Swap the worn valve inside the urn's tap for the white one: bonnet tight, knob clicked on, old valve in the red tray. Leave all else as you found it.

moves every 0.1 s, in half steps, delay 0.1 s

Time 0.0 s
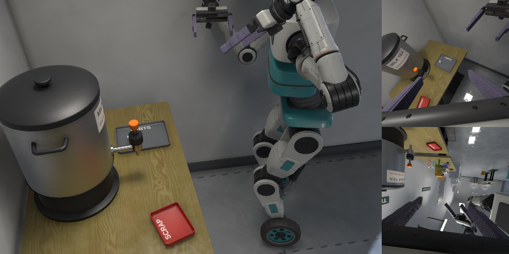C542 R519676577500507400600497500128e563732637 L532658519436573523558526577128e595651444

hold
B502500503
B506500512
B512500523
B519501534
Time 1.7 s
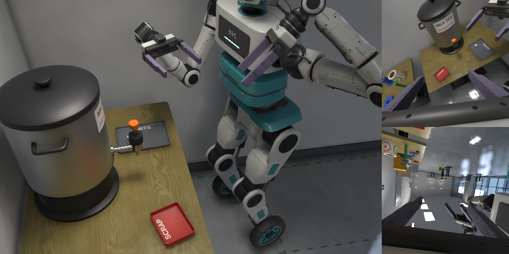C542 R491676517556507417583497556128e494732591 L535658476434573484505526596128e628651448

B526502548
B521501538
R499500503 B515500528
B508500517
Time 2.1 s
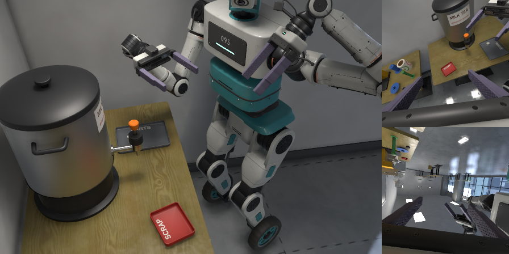C542 R490676500568507427574497568128e482732573 L540658465437573474490526596128e636651452

R499500503 L499498503
hold
hold
hold
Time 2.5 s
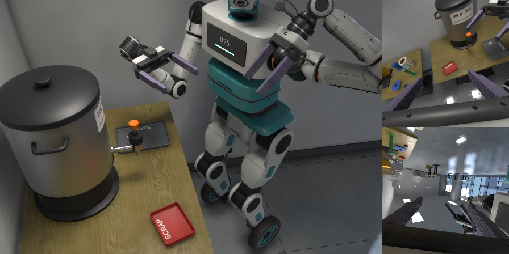C542 R491676497570507429572497570128e480732570 L541658464438573472487526596128e638651454

hold
hold
R486524498509498527460e435478526 L463500503519514515460
R466550495519494555460e373446551 L426502504538528530460
R440566488530490572460e345402552 L397508501549532535460e395644417
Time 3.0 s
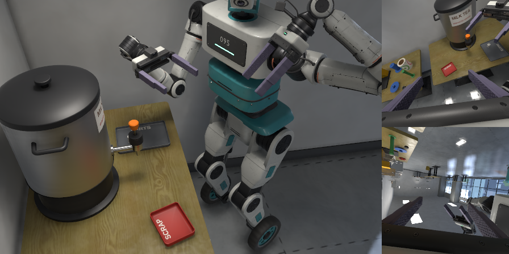C542 R490676497570509429571499570128e475730572 L540658464437573473488525596128e635655450

R426568486539488577500e353364537 L386512504551528535500e406630451
R411564484551492570460e386346502 L386516504545520527460e437588478
R401556478560500561480e425340471 L386522500539512519460e453548488
R400550475567514551500e454338458 L387536490529502508460e450526485
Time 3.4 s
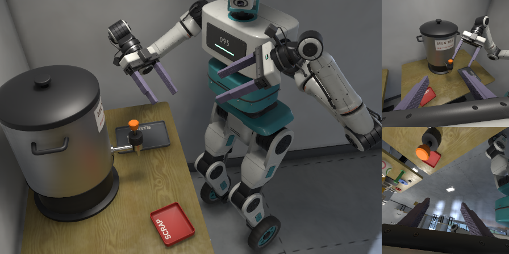C542 R474692494552567447560515579080e445703578 L514660465418554518511484598088e616681438

R404548475567534544500e482344451 L393550483520494499500e430526482
R420546480561554536500e503366449 L401562472509488491500
R440546488553566529500 L409576461502482486500
R463552494539564523500e525442456 L423586449495478480500
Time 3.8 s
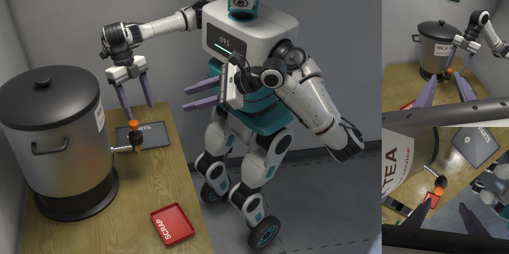C542 R454703489517597482574499567078e440671568 L491671462418551525509468594048e601688434

R485562497525554519500 L436594440487474475500
R496562500511534512500 L447598435480472474500
R502560499 L453602434476472474500
R502536499 L453604448474476475500
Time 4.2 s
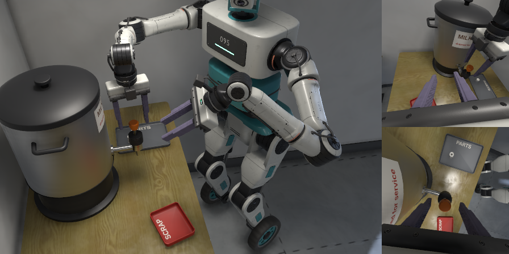C542 R449713488501600500594499535078e444665561 L477688452424564510491473596048e587690433

L450600467475482477500
L450578494478490482500
L455554514483496488500
L473528514
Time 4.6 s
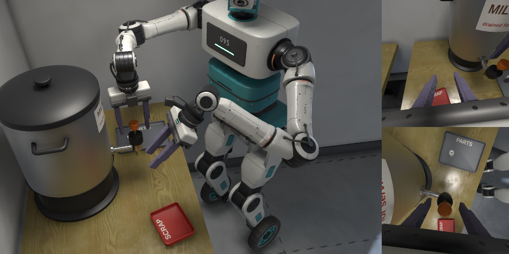C542 R449720488500600500594500533078e444668562 L465712444437577486474495596048e572694435

hold
L501498497498500501500
hold
R498502501500500500488 L500500500
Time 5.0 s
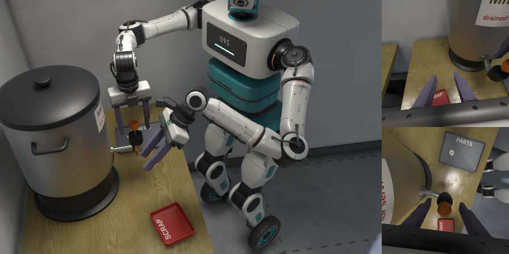C542 R449720488500600499594500533078e444668562 L461716446439577483473500596048e567695436

R499516498
R500532496
R500542496
R499542498
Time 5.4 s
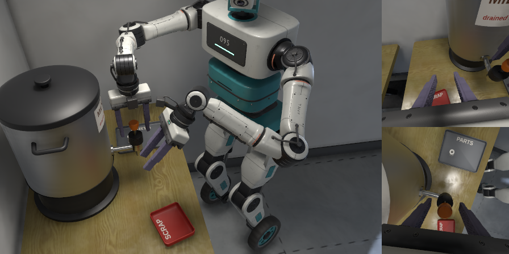C542 R449723488500600500594500533068e444670562 L461715446439577483473500596048e567695436

R500538500
R500528500500500500500
R500516500
hold
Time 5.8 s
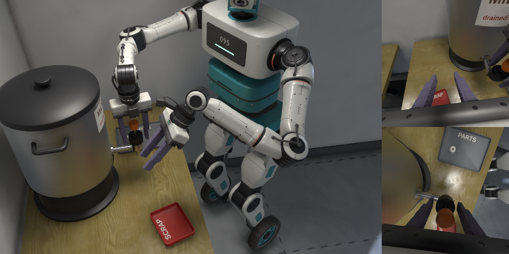C542 R449731487500600500594500533066e444674562 L461715446439577483473500596048e567695436

R500500500
R500500500500500500460
R500500500500500500460
R500500500500500500460
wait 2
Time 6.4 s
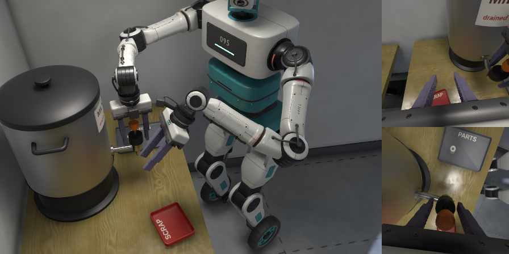C542 R449732487500600500594500533063e444674562 L461715445439577483473500596048e567695436

R500500500500500500460
R500500500500500500490
R500500500500500500490
R500500500500500500490
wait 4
R500500500500450500500e499492498
R500500500500402500500
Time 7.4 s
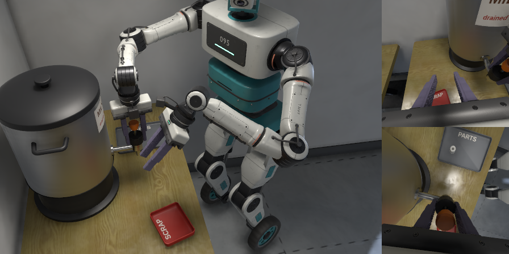C542 R449732487500600500593500538048e444674562 L461715445439577483473500596048e567695436

R500500500500384500500
R500500500500382500500e499488498
R500500500500382500500
R500500500500382500500
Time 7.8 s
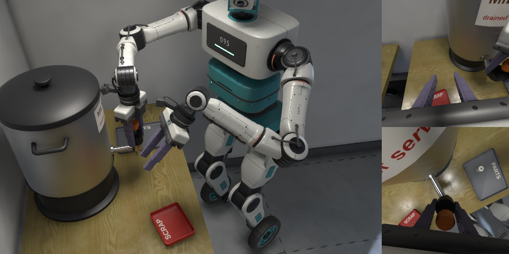C542 R449732487500600500531500595048e444672562 L461715446439577483473500596048e567695436

R500500500500382500500
R500500500500382500500
R500500500498382501500e497492504
R500500500498382501500
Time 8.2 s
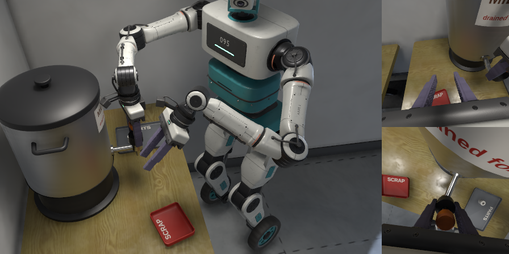C542 R449732487500600500456500590048e444672562 L461715445439577483473500596048e567695436

R499500498500382500500
R499500498500382500500
R499500498498382501500e498496501
R500500500500382500500
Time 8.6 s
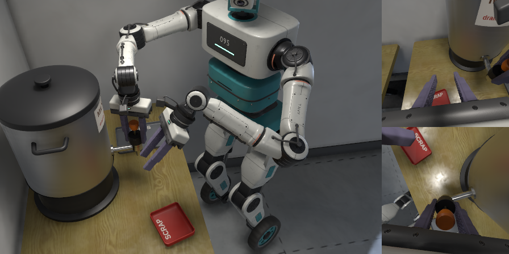C542 R449731488500600500401500511048e444671562 L461715446439577483473500596048e567695436

R500500500500380500500
R500500500500388500513e498494505
R502500499500432500500
R502500499500476500500
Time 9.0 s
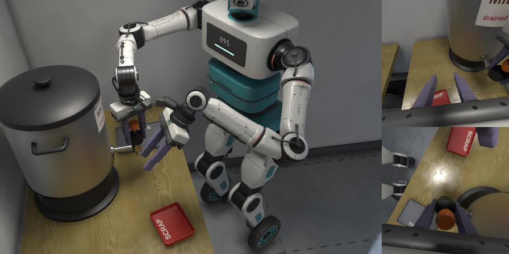C542 R449731488500600500424500435049e443670562 L461715445439577483473500596048e567695436

hold
R498500501500508500500
R498500501500546500500
R500500500500586500500
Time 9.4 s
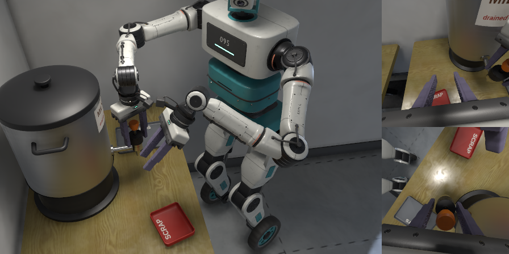C542 R449731487500600500423500436061e443670562 L461715445439577483473500596048e567695436

R500500500500606500500e500500500
R500500500500610500500
R500498500500610500500
R500500500500608500500
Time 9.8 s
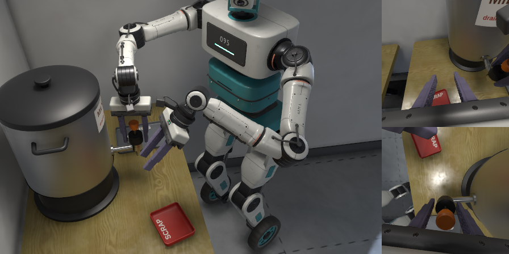C542 R449731488500600500400500509061e443670562 L461715445439577483473500596048e567695436

R500500500500608500500e499498503
R500500500500608500500
R500500500500608500500
R500500500500610500500
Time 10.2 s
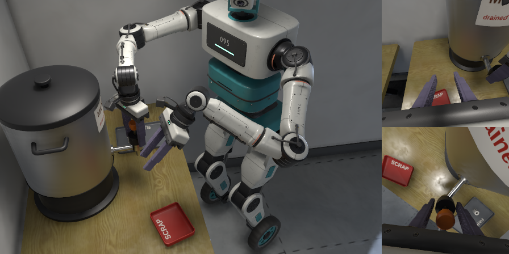C542 R449731487500600500439500579061e443671562 L461716445439577483473500596048e567695436

R500500500500610500500
R500500500500608500500e500502500
R500500500500608500500
R500500500498610501500
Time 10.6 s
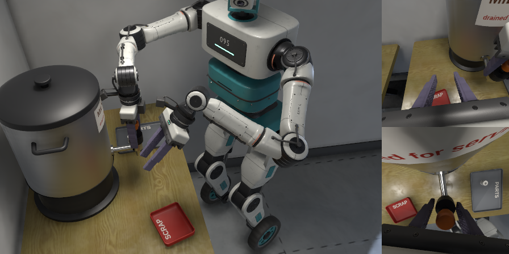C542 R449731487500600500516500599061e444672562 L461716445439577483473500596048e567695436

R500500500498610501500e498500501
R500500500500602500460
R499500498499562498460
R502500499499522498460
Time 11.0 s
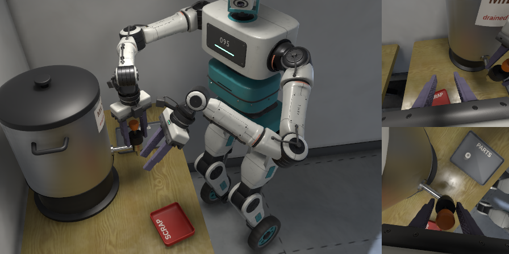C542 R449731487500600500580500560061e444673562 L461715445439577483473500596048e567696436

hold
R500500500
R500500500501498502460
R500500500500492500490
